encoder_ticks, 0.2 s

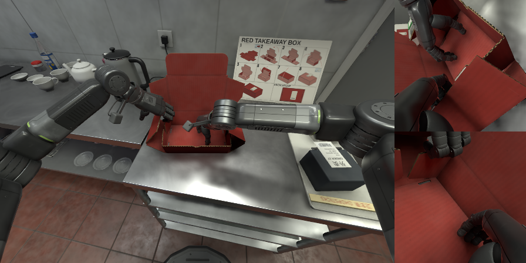R joints 100 26 -101 99 56 -60 64, 555 -22 817, 0 0 -100, 94 35 0, 58, tips 15 12 124, 21 86 125, 4 84 125, -12 86 122, -28 88 109. L joints 80 40 -60 90 79 -75 -51, 593 170 878, 37 20 -91, -8 98 19, 73, tips 15 7 124, 23 -80 105, 4 -81 109, -13 -78 106, -26 -32 62. Torso joints 193. Base. Head 0 38. Camera 151 1 1276, 69 0 -73, 1 -100 0
3180,2348,903,3175,2684,1367,2780,58,15,12,124,21,86,125,4,84,125,-12,86,122,-28,88,109,2962,2501,1368,3070,2952,1196,1472,73,15,7,124,23,-80,105,4,-81,109,-13,-78,106,-26,-32,62,193,0,0,2048,2052,2482

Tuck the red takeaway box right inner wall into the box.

3172,2349,897,3177,2676,1370,2785,61,16,9,125,21,85,125,4,85,125,-12,86,122,-28,88,109,2968,2489,1361,3050,2965,1169,1472,74,15,7,124,23,-81,105,5,-84,111,-13,-79,106,-26,-32,62,192,0,0,2048,2052,2482
